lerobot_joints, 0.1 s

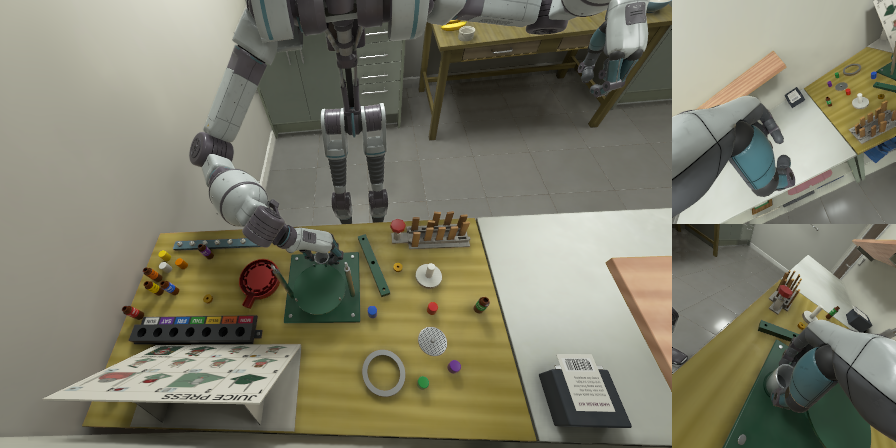R joints 45 37 -45 96 80 -77 -50, 600 -106 57, -1 -1 -100, 0 100 -1, 40, tips 22 26 153, 29 86 155, 6 86 154. L joints -29 66 70 126 82 -91 14, 383 572 421, 0 0 -100, -100 0 0, 12, tips 24 -35 133, 26 -81 135, 9 -54 93. Torso joints 569. Base. Camera 1045 54 899, -55 -12 -82, -2 99 -13
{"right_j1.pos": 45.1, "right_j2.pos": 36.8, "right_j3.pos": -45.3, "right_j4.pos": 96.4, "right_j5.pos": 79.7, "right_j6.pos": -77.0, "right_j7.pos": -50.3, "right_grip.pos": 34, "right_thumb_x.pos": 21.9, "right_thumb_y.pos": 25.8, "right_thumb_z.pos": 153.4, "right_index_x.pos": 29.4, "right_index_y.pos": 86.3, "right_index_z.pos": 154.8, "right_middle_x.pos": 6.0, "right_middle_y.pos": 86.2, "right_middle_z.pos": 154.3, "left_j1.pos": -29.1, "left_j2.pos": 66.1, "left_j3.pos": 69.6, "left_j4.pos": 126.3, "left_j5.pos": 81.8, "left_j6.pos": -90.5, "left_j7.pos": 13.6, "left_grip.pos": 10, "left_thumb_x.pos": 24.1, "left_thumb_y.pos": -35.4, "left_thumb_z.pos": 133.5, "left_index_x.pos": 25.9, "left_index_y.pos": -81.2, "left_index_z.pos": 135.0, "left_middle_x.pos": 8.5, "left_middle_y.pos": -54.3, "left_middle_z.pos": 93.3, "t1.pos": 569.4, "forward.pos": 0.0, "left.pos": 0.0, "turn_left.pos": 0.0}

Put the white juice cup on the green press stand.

{"right_j1.pos": 45.1, "right_j2.pos": 36.9, "right_j3.pos": -45.3, "right_j4.pos": 96.6, "right_j5.pos": 79.7, "right_j6.pos": -77.1, "right_j7.pos": -50.2, "right_grip.pos": 33, "right_thumb_x.pos": 21.9, "right_thumb_y.pos": 24.8, "right_thumb_z.pos": 153.4, "right_index_x.pos": 29.4, "right_index_y.pos": 87.3, "right_index_z.pos": 154.8, "right_middle_x.pos": 6.0, "right_middle_y.pos": 86.2, "right_middle_z.pos": 153.3, "left_j1.pos": -29.1, "left_j2.pos": 66.1, "left_j3.pos": 69.5, "left_j4.pos": 126.3, "left_j5.pos": 81.8, "left_j6.pos": -90.5, "left_j7.pos": 13.6, "left_grip.pos": 10, "left_thumb_x.pos": 24.0, "left_thumb_y.pos": -35.6, "left_thumb_z.pos": 133.4, "left_index_x.pos": 25.9, "left_index_y.pos": -81.5, "left_index_z.pos": 135.0, "left_middle_x.pos": 8.5, "left_middle_y.pos": -54.7, "left_middle_z.pos": 93.1, "t1.pos": 569.4, "forward.pos": 0.0, "left.pos": -0.1, "turn_left.pos": 0.0}
